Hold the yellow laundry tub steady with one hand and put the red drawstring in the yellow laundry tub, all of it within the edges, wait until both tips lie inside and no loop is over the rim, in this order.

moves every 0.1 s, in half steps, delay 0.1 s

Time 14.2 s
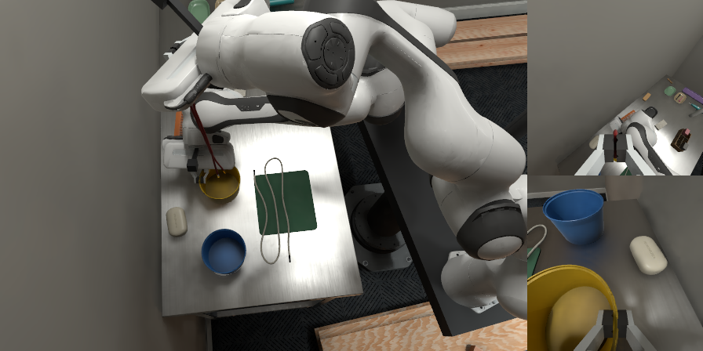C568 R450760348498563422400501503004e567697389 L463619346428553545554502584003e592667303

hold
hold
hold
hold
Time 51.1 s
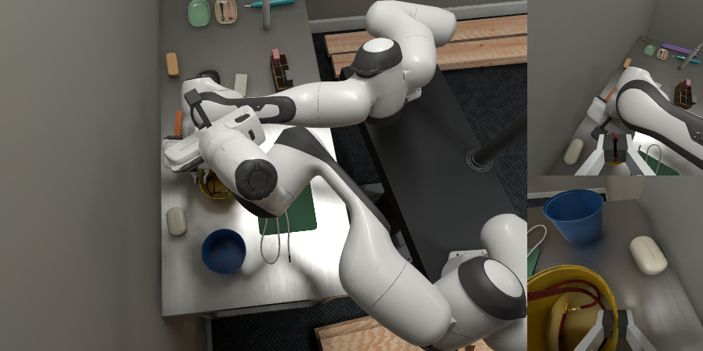C568 R450760348499563422400501503004e567698389 L463686352456560566583500556003e584680259

hold
hold
hold
hold
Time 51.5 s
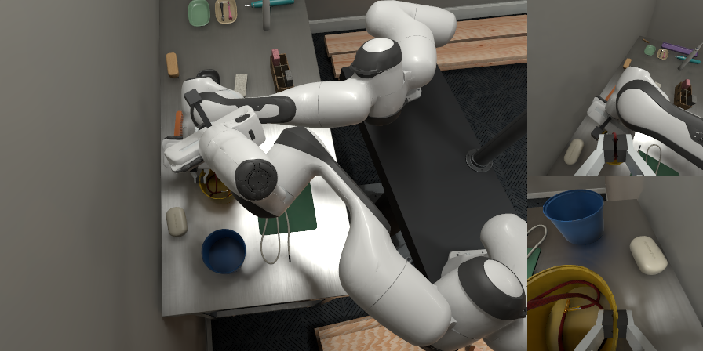C568 R450760348499563422400501503004e567698389 L463686352456560566583500556003e584680259

hold
hold
hold
hold
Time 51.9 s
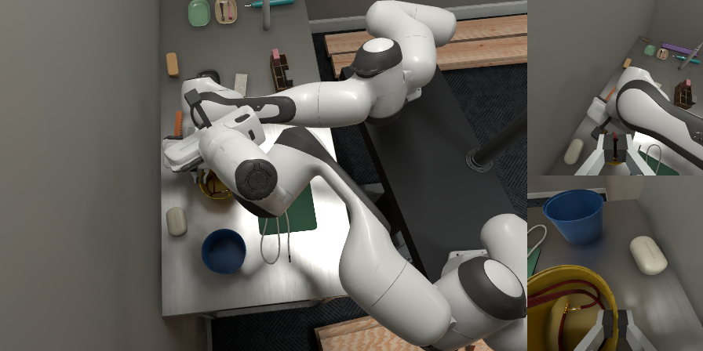C568 R450760348499563422400501503004e567698389 L463686352456560566583500556003e584680259

hold
hold
hold
hold
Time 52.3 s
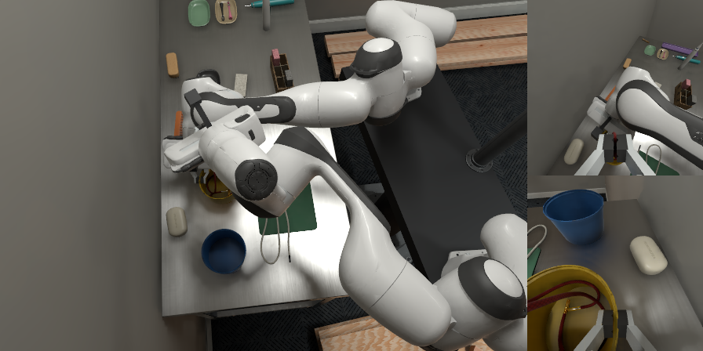C568 R450760348499563422400501503004e567698389 L463687352456560566583500556003e584680259

hold
hold
hold
L499512498
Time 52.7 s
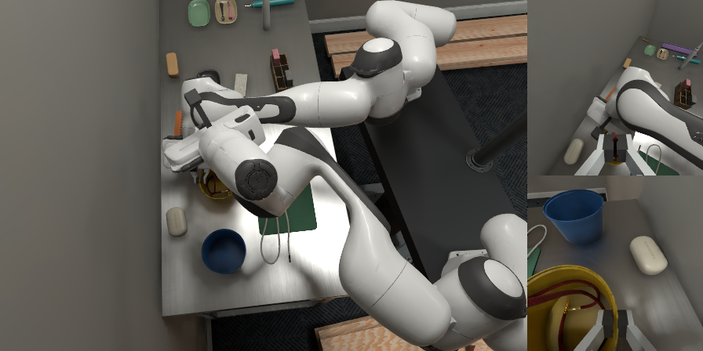C568 R450760348499563422400501503004e567698389 L463686352456560566583500556003e584680259

L499526498
L496538498
L497546499499500498500
L499552498
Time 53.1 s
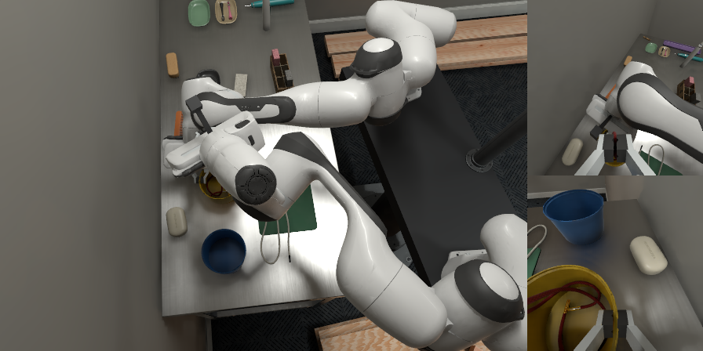C568 R450760348499563422400501503004e567698389 L462694352456561566583500556003e583682257

L501554497497500499500
L500554496
L501552494499500498500
L502554492499500498500
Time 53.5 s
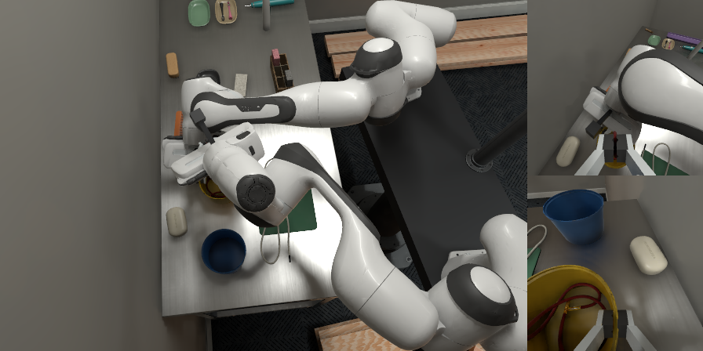C568 R450760348499563422400501503004e567698389 L463705351456562565583500556003e582685256

L502556489
L505554490499500498500e495524482
L506554487e496532479
L506554487e497528481
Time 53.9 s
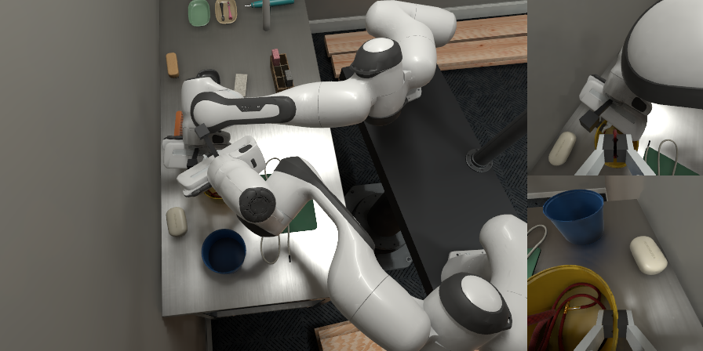C568 R450760348498563422400501503004e567698389 L463717349457563565583500556003e582689253

L507554486e498522482
L508552490
L509554492
L509554492
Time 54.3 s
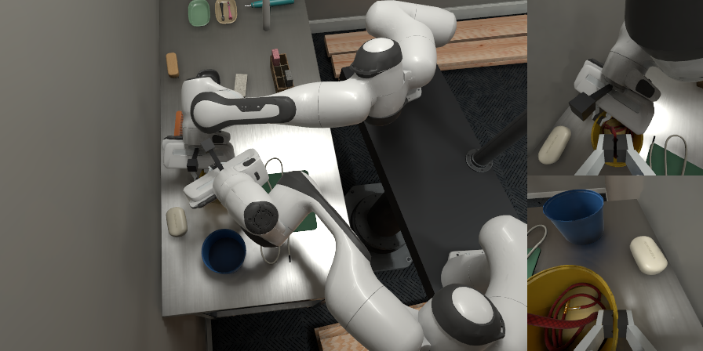C568 R450760348499563422400501503004e567698389 L465730346457563565583500556003e581695248

L506554491
L502554496
L503554501
L501552502
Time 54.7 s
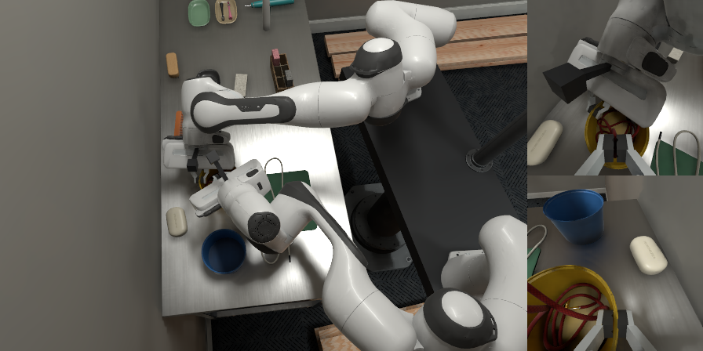C568 R450760348499563422400501503004e567698389 L466741345457563565583500556003e581698247

L500552500
L498548501
L499540503
L499530503
